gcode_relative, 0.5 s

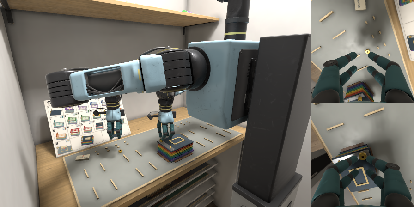R 334 45 103, 0 0 -100, 96 -28 0, 18, tips 19 -18 131, 19 17 131, -19 17 131, -19 -17 131. L 457 253 127, 0 0 -100, 87 -49 0, 24, tips 18 20 131, 19 -20 131, -19 -20 131, -19 20 131. Base. Camera -256 520 501, 78 -55 -29, -58 -81 -1

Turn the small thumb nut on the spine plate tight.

T1 G91 G1 X16.6 Y8.4 Z-0.9 A0.0 B0.1 C58.2 S18.4
T2 G91 G1 X0.0 Y0.0 Z0.0 A0.0 B0.0 C0.0 S24.5
